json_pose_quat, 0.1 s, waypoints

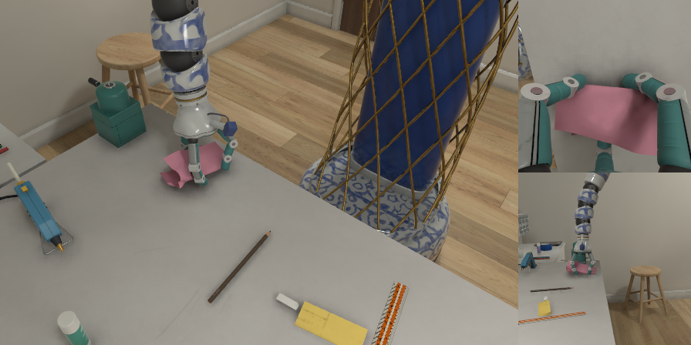R 703 -111 18, 5 21 -98, 86 -50 -6, 48, tips 0 -34 147, 30 17 147, -24 13 144. Camera 1129 370 618, -56 -46 -69, -64 77 1
{"arm": {"position": [0.703, -0.111, 0.018], "rotation": [0.077, -0.864, -0.492, -0.074], "gripper": 0.048, "thumb": [0.000, -0.034, 0.147], "index": [0.030, 0.017, 0.147], "middle": [-0.024, 0.013, 0.144]}}

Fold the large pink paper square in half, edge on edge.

{"arm": {"position": [0.703, -0.110, 0.011], "rotation": [0.079, -0.864, -0.492, -0.072], "gripper": 0.060, "thumb": [0.000, -0.035, 0.147], "middle": [-0.039, 0.023, 0.150]}}
